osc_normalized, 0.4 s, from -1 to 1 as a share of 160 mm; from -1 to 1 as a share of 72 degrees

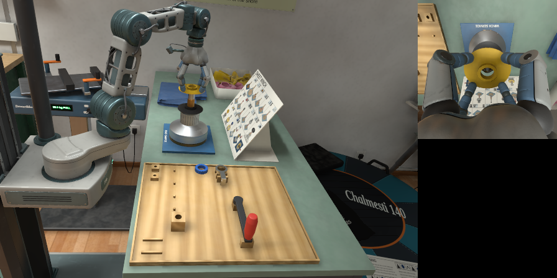R 456 354 1099, 0 0 -100, 70 71 0, 83, tips 0 -50 157, 50 0 158, 0 51 158, -51 0 157. Base. Camera 374 -851 1550, 13 86 -50, 99 -9 10

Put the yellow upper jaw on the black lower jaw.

[0.003, 0.003, -0.119, 0.000, 0.000, 0.000, 0.16, 0.000, 0.000, 0.000, 0.000, 0.000, 0.000, 0.000, 0.000, 0.000, 0.000, 0.000, 0.000, 0.000, 0.000, 0.000]
